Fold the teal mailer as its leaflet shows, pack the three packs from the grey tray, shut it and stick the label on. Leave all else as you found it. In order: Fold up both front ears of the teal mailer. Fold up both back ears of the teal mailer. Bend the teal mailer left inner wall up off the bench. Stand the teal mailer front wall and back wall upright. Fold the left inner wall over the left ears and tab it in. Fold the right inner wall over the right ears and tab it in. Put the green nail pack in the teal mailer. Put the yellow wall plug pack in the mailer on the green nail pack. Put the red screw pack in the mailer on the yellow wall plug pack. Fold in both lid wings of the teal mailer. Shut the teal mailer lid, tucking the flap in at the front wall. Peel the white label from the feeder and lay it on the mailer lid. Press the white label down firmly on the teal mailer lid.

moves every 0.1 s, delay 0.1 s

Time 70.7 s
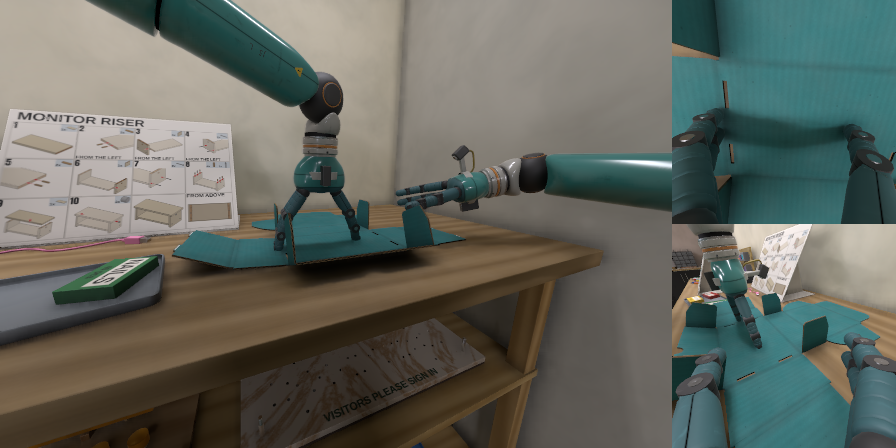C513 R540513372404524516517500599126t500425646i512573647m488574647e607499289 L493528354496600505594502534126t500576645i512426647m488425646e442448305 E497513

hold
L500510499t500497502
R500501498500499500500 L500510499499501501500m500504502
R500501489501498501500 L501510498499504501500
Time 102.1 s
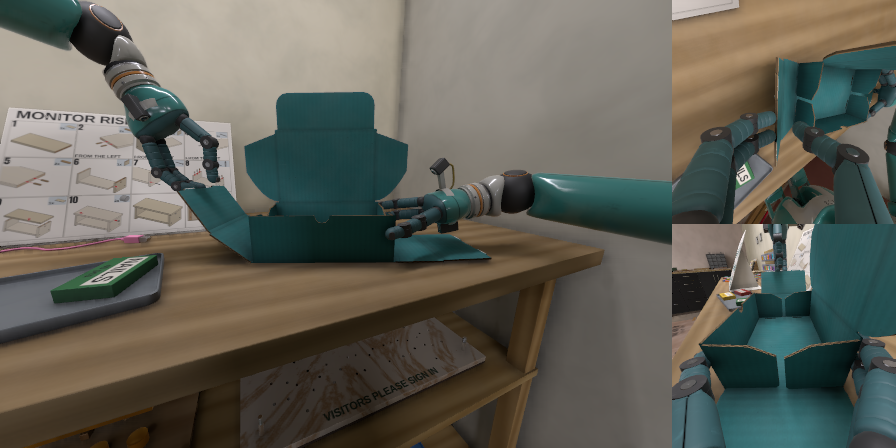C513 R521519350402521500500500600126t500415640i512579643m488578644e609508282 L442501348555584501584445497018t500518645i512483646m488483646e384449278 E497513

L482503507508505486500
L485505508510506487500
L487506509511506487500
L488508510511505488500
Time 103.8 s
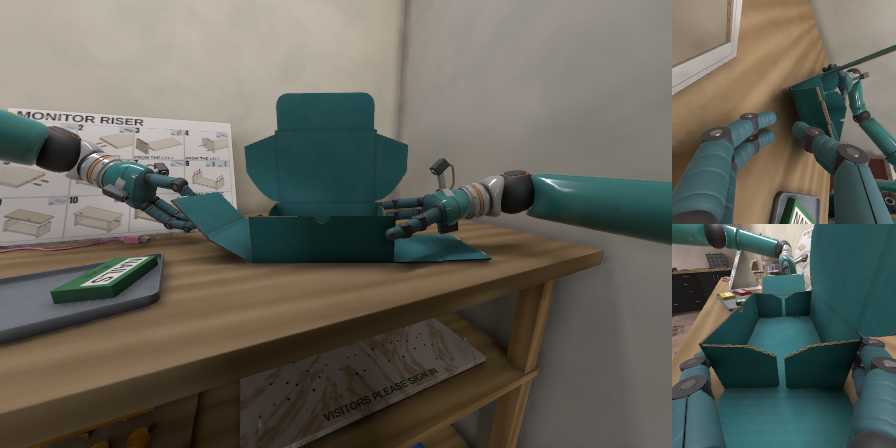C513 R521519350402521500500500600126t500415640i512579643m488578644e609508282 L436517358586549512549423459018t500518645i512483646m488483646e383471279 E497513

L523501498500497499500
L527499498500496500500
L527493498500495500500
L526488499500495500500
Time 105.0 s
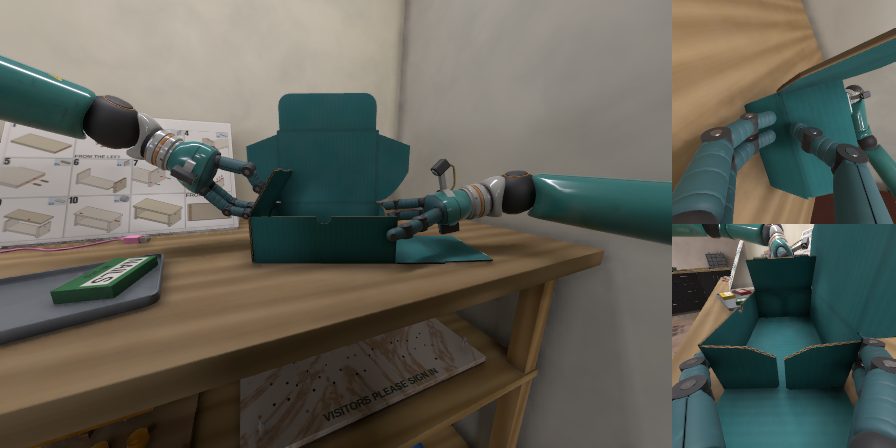C513 R522519350402521500500500600126t500414639i512579643m488578644e609508282 L467511356577558526564430468014t500514644i512483646m488483646e384458280 E497513

L508504493500493517500t500505503
L507505495500493517500t500506503e519459507
L506505497499493517500t500507503e525458509
L505504499499492518500t500506502e530460510
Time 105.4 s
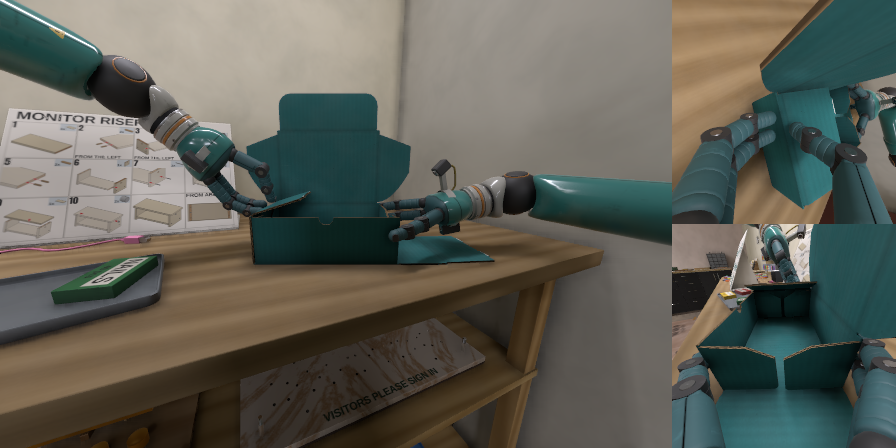C513 R522519350402521500500500600126t500413639i512579643m488578645e609508282 L469511355560573533580446474017t500517645i512483646m488483647e391441282 E497513

L504506500500492518500t500504501
L503507501500493518500e535470511
L502509501500492518500e534479512
L502511501500492517500t500500501e532488513
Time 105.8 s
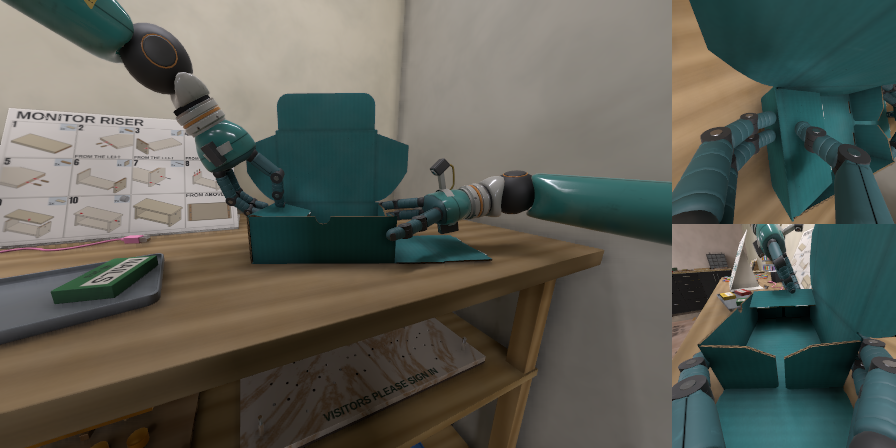C513 R522519350402521500500500600126t500414639i512579643m488578644e609508282 L471513355536585538593468484021t500521646i512483646m488483647e405428286 E497513

L502514502500493517500t500499500e530495514
L502516502500493516500e527502515
L501516501500494513500t500499500e522505513
L499514501500495510500t500499500e518506511
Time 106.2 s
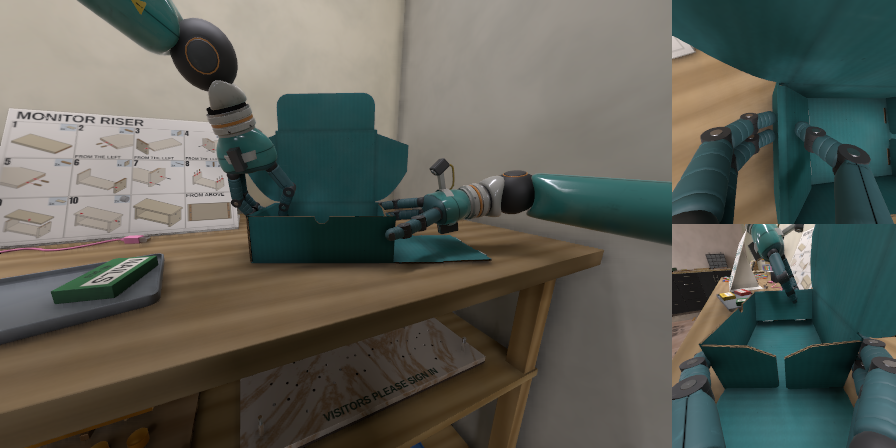C513 R521519350402521500500500600126t500414640i512579643m488578644e609508282 L472519355510591541600492494020t500520646i512483646m488483647e416427292 E497513

L499509501500497506500t500498500i500500501
L498505501
Lm500500499
Lt500498500
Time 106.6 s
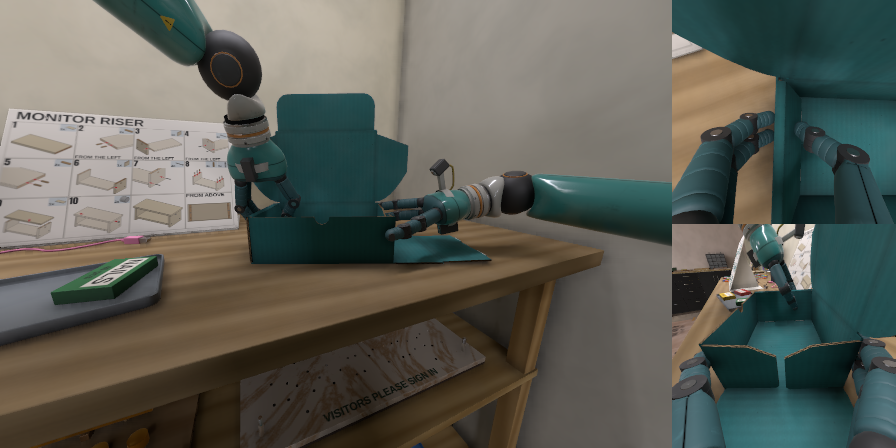C513 R521519350402521500500500600126t500414640i512579643m488578644e609508282 L472520355505591542600496497020t500519646i512482647m488483647e418428293 E497513

hold
Li500504500m500502500
L497503501499500498500i500506499m500504500
L496502501499502495500i500501499m500501500
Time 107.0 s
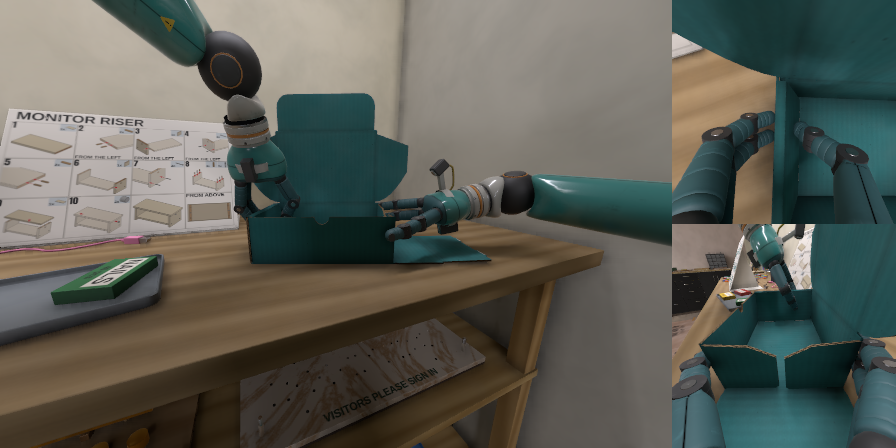C513 R521519350402521500500500600126t500414640i512579643m488578644e609508282 L472520355505591541600496497018t500518646i512483647m488483647e417428293 E497513

L495501500499504492500t500488495i500508496m500506497
L494501500499505490500t500475488i500517492m500515493
L494500501500504491500t500465480i500526488m500524489
L496499501501503493500m500522490
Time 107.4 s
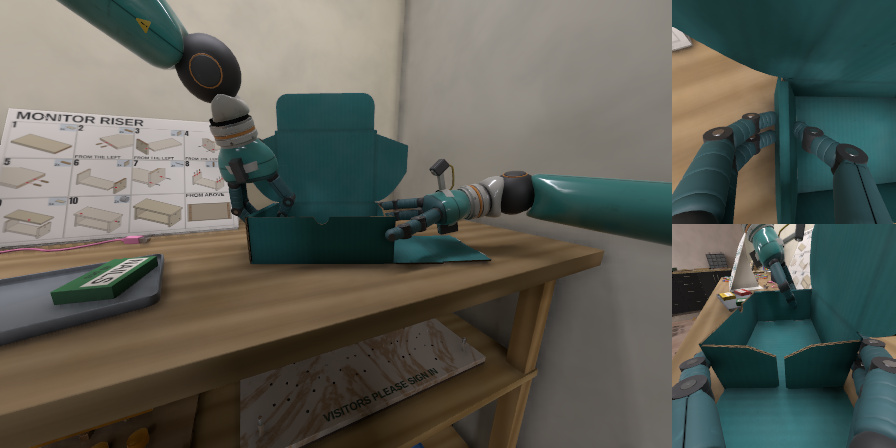C513 R521519350402521500500500600126t500415640i512579643m488578644e609508282 L471520355521589540598482490013t500516645i512486646m488486645e408432290 E497513

L497499500
Lt500471482
Lt500474484i500523489m500520491
hold
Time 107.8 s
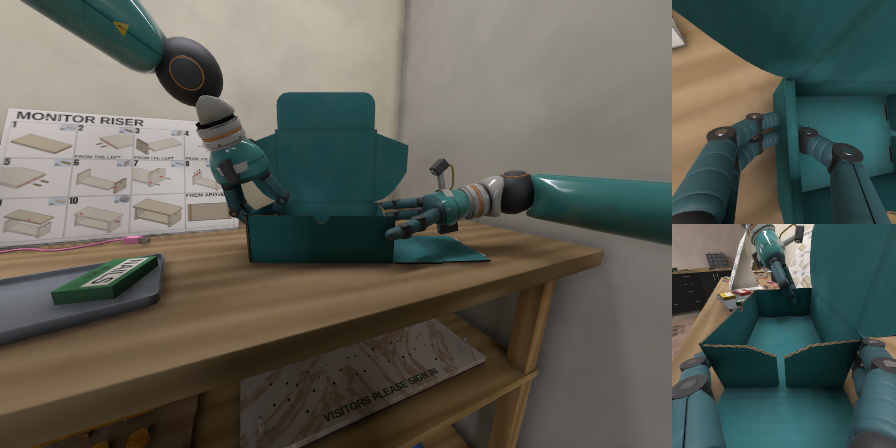C513 R521519350402521500500500600126t500415640i512579643m488578644e609508282 L470520355524589540597479489004t500511643i512490645m488490644e406433290 E497513

hold
L500501500499499502500t500475486i500520491m500518492
L501502500499498504500t500480489i500516493m500513494
L502503500500497507500t500484492i500512495m500510496
L502504500501496510500t500487494i500510496m500508497
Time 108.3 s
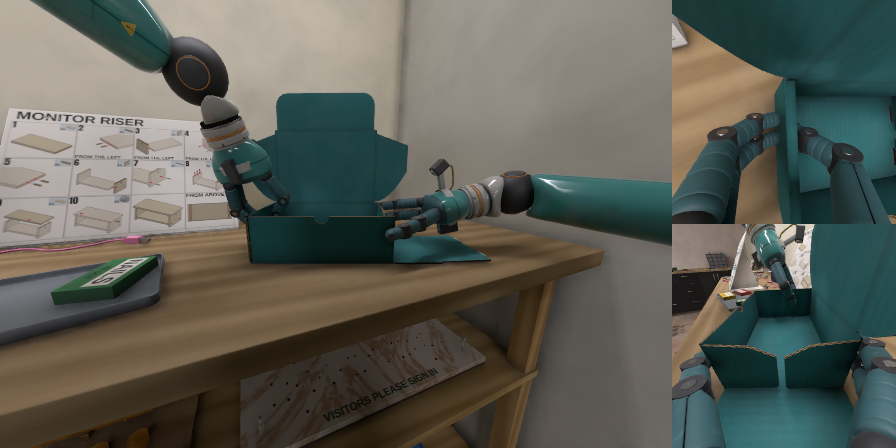C513 R521519350402521500500500600126t500415640i512579643m488578644e609508282 L470521355516590540599485492004t500511643i512490645m488490645e410431291 E497513

L502505500500495511500t500489496i500509497m500507498
L502506500500495510500t500491496i500508497m500506498
L501507500500496509500t500492497m500505498
L500508500499497507500t500493497i500507497e518498505
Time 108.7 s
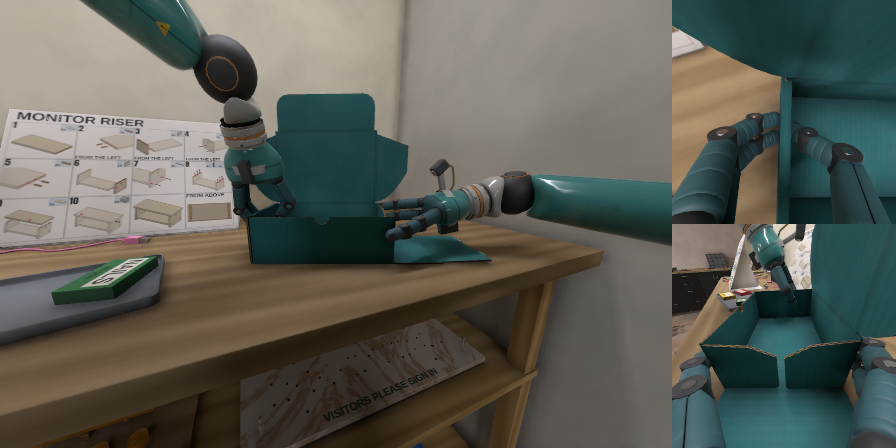C513 R521519350402521500500500600126t500415640i512579643m488578644e609508282 L471521355500591542600501499005t500510643i512489646m488489645e420429294 E497513

L500508500t500494498
Lt500495498
hold
Lt500496499i500507498m500505498
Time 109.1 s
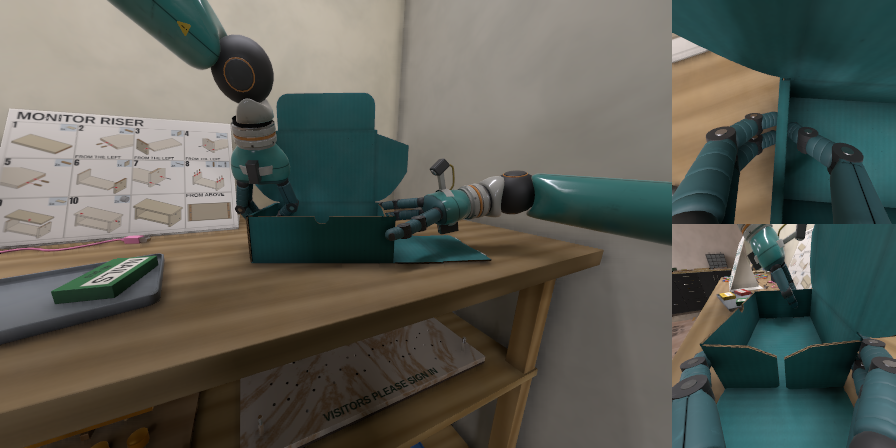C513 R521519350402521500500500600126t500415640i512579643m488578644e609508282 L471521356497591542600503500005t500510643i512488645m488488645e422428294 E497513

Rt500502501i500500501m500498501 L499507500t500497499i500505499m500504499
Rt500501500i500500501m500499500 L499506500t500499500i500502500m500501500
Rt500499500i500500499m500501500 L499504500t500501500i500499500m500499500
R501501500t500498499i500501499m500502499 L499501499t500502500i500498500m500498500
R504501500t500497497i500503497m500503498 L499496498497500500500t500503500i500497500m500497500
R511501499500501500500t500496497i500505497m500504497 L499487494492500499500t500504500i500496500m500496500
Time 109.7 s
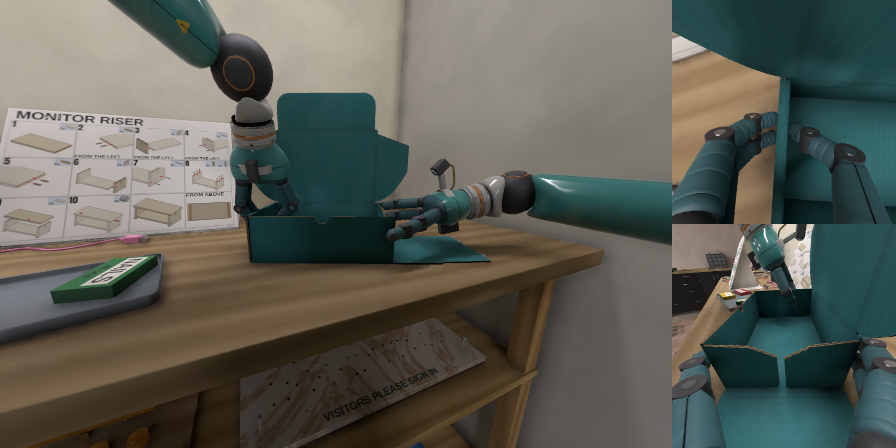C513 R522519350402521500500500600126t500413639i512581642m488581643e609508282 L470520355497592539600504500010t500513643i512486646m488486645e422427294 E497513

R518502497t500490492i500513491m500514490 L500479490488500499500t500509501i500493500m500493501
R517502496500501500500t500492493 L500476486485501499500t500509502i500493501m500493502
R512502497 L500476485484501498500i500494501
R507501499t500499499m500504497 L499479487485501498500t500504501
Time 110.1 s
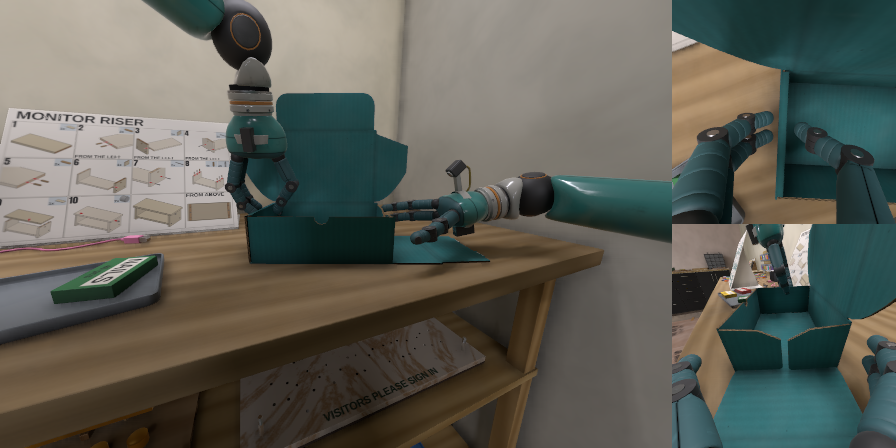C513 R529520349402521502502500600126t500404631i512594634m488594634e613508278 L470509348499599517600501498027t500522645i512478647m488479647e419426292 E497513

L499484490489501499500m500498500
L500492495494500500500
L501498499498500500500
hold
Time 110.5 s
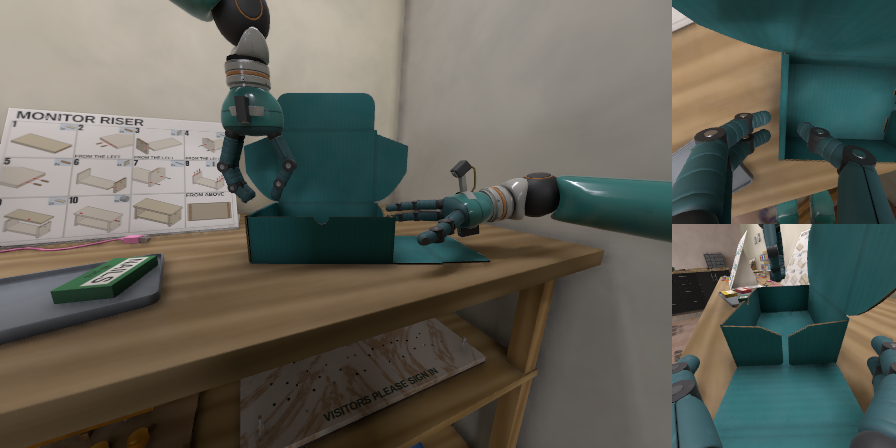C513 R530520349402521502502500600126t500404631i512594634m488594633e613508278 L470506346500600509600500498029t500524645i512477647m488477647e418426292 E497513

hold
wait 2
R501498500497501496500t500510507i500491506m500492505 L513499498499500500500
R501495499495502492500t500513510i500488509m500488508 L526499496e522497506
R502492498493502488500t500513509i500489508m500489508 L534503496498500501500
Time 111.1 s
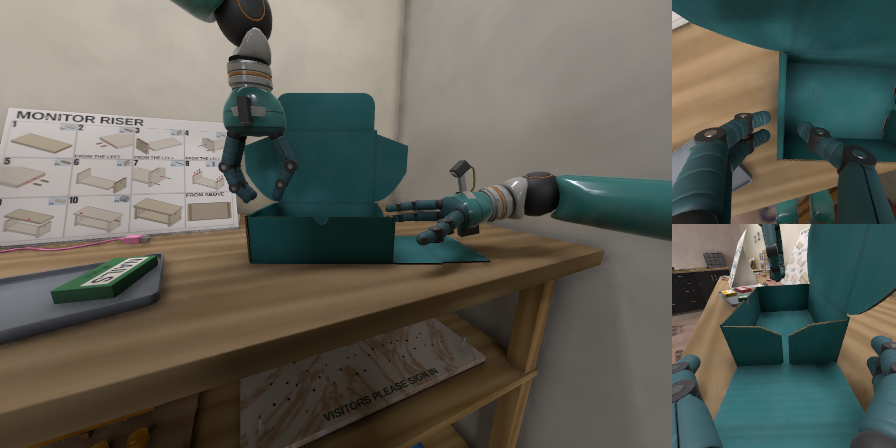C513 R530519349403525502503503600126t500409635i512590636m488591636e615505278 L474506345500600508600500497030t500524645i512477647m488477647e423426293 E497513

R503490497491503485500t500512508i500487508m500488508 L535511495498500501500
R503489498490503485500t500512506i500486506m500488507 L524527497
R502490498490503485500t500511504i500487504m500487505 L512539499500499501500
R502490498491503484500t500508501i500489501m500487502 L504540500
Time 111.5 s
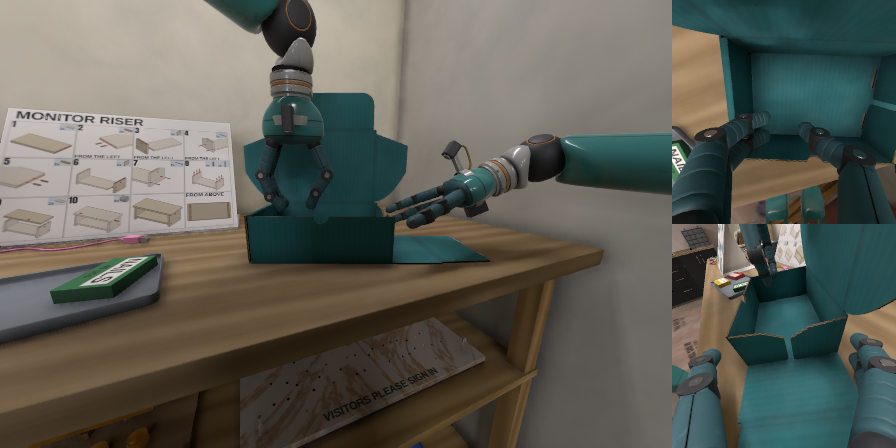C513 R531515348412548501510517598126t500427646i512572646m488574646e618492282 L487517344498600506600502498030t500524645i512477647m488477647e433431298 E497513

R503490498491503484500i500487500m500488500e500470511 L502532500500500501500
R503490498490503485500t500502500i500488500m500489500e497472511 L501522500
R502490497490503485500t500506500i500488500m500489500 L500515500
R501490498491503485500t500510500i500488500m500488500 L500510500
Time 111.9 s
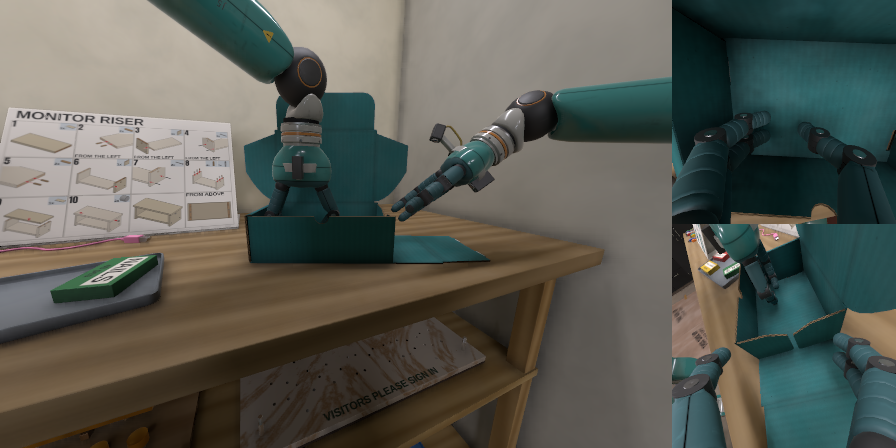C513 R532512346424565496518527595111t500431646i512558647m488560647e617480287 L487527344497600506600503498030t500524645i512477647m488477647e435436301 E497513

R502491498491502485500t500510499i500488500m500489500 L499510499
R502491499490502485500t500509499i500488500m500488500 Lt500501501
R501491499490503484500t500508500i500488500m500488500
R501491499491503484500t500509500i500488500m500488500
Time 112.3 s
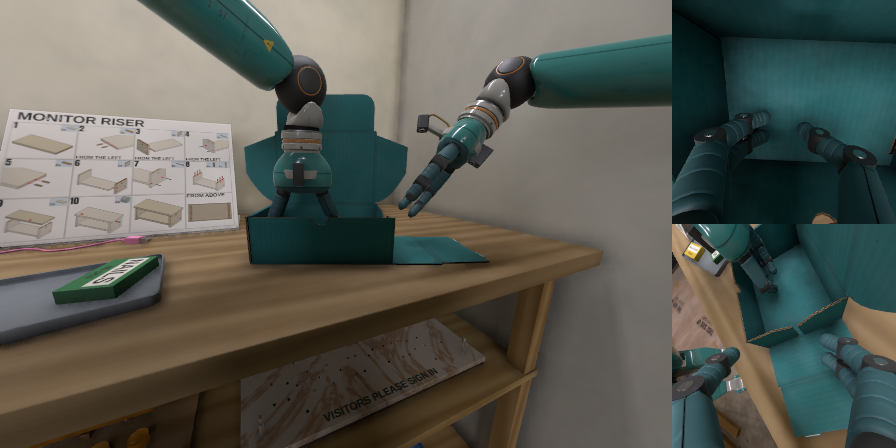C513 R533508345443581487531536588081t500445645i512542647m488544647e611472294 L487527344498600506600502498029t500523644i512477647m488476646e435437301 E497513

R501491499491503485500t500510500i500488500m500488500 Lt500502502
R502490499490503485500t500510500i500488500m500488500 Lm500502501
R502491499490503484500t500510500i500488500m500488500 Lt500503502
R501491499490502484500t500510500i500495500m500490500
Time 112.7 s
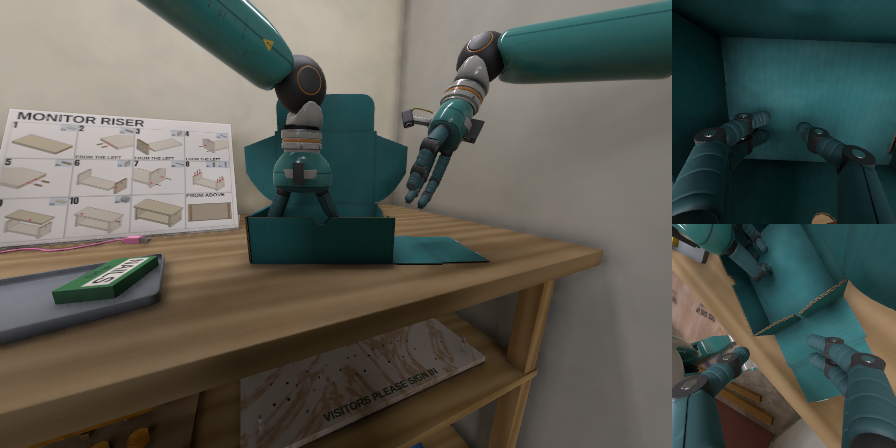C513 R535504344460589478542539582058t500456646i512529647m488532647e602466300 L488527344498600506600502498029t500522645i512477647m488476646e435437301 E497513

R501492499491503485500t500512500i500496500m500494500
R503493500492504487500t500512500m500496500 Lt500504502m500502501
R505495500492506489500t500512500i500498500m500498500e487486504
R508499501494509493500t500507498i500493498m500493498e498484499 Lm500502501
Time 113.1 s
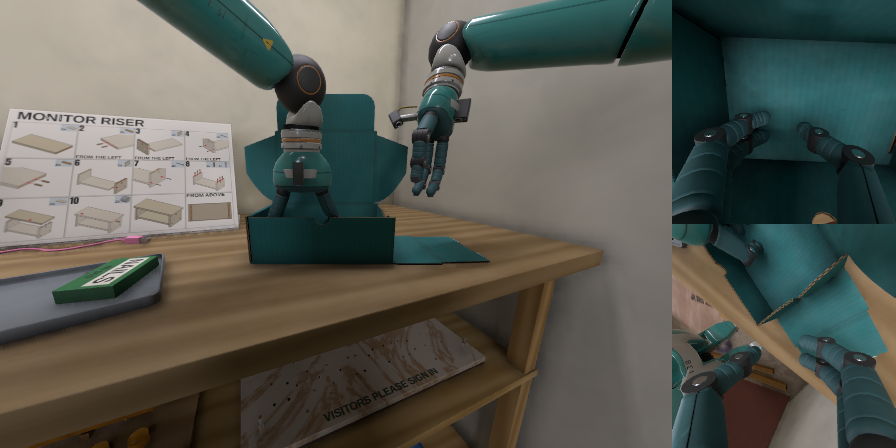C513 R536501343478592467554540574037t500470646i512524647m488523647e593460304 L487527344498600506600502498029t500523645i512477647m488477647e435437301 E497513

R511502502497512497500t500503500i500499500m500499500
R515505502499515500500t500508498i500495499m500495499 Lt500504501
R516507503500517502500t500517495i500489497m500490497
R517508503500518503500t500500501i500503501m500503501 Lt500505501
